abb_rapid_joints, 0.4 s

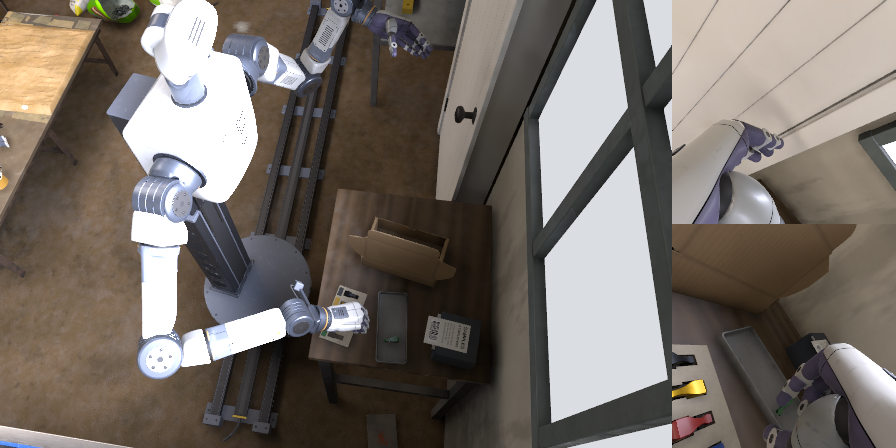R joints 14 55 -44 109 28 -28 13, 517 -230 67, 34 1 -94, 74 61 27, 9, tips 15 29 124, 16 65 126, 6 42 73, -10 41 65, -21 39 59. L joints 8 35 47 130 66 -89 89, 458 406 450, 65 -73 -21, -66 -68 32, 96, tips 15 12 123, 21 -106 124, 4 -106 125, -13 -107 122, -28 -104 102. Torso joints 840. Base. Camera 637 -630 1435, -18 44 -88, 95 32 -3
T_ROB_R: MoveAbsJ [14.4,55.5,-43.9,108.6,27.8,-28.1,12.6], vmax, fine, tool0;
T_ROB_R: g_MoveTo 9.3;
T_ROB_R: Set_thumb [15.1,29.2,124.2];
T_ROB_R: Set_index [15.6,64.9,125.6];
T_ROB_R: Set_middle [6.3,42.1,72.7];
T_ROB_R: Set_ring [-10.2,41.2,64.7];
T_ROB_R: Set_little [-21.3,39.3,59.3];
T_ROB_L: MoveAbsJ [7.8,35.0,47.0,130.4,66.0,-88.8,89.2], vmax, fine, tool0;
T_ROB_L: g_MoveTo 96.0;
T_ROB_L: Set_thumb [15.0,12.0,123.1];
T_ROB_L: Set_index [21.1,-105.6,124.2];
T_ROB_L: Set_middle [4.0,-106.2,125.3];
T_ROB_L: Set_ring [-12.6,-106.9,121.5];
T_ROB_L: Set_little [-28.2,-104.4,102.2];
Set_torso [839.9];
Set_base [0.0,0.0,0.0];

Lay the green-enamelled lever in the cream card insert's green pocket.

T_ROB_R: MoveAbsJ [2.1,31.8,-22.8,109.3,-1.1,-48.5,37.6], vmax, fine, tool0;
T_ROB_R: g_MoveTo 9.9;
T_ROB_R: Set_thumb [15.2,29.0,124.2];
T_ROB_R: Set_index [15.5,64.7,125.6];
T_ROB_R: Set_middle [6.3,43.1,73.7];
T_ROB_R: Set_ring [-10.2,40.2,65.7];
T_ROB_R: Set_little [-20.9,38.8,59.0];
T_ROB_L: MoveAbsJ [7.8,35.0,47.0,130.3,66.0,-88.8,89.1], vmax, fine, tool0;
Set_base [-0.1,0.1,0.0];
